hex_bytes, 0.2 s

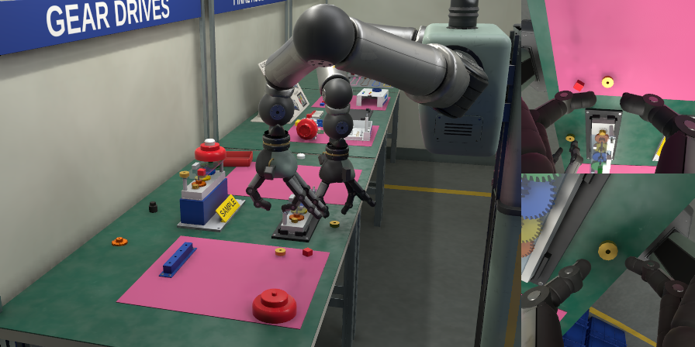R 190 596 1464, 0 100 1, 91 -1 41, 37, tips 0 -28 145, 23 102 130, 0 26 147, -23 101 131. L 29 506 1248, 0 100 0, -96 0 27, 23, tips 0 21 129, 23 -100 131, 0 -19 130, -23 -100 131. Base. Camera 642, 0 32 95, 100 1 0

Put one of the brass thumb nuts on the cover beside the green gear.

8088028948097E6800B46800800800800800800800800800800800800800800800800800800D15800800800800800800800800800800800800800800800
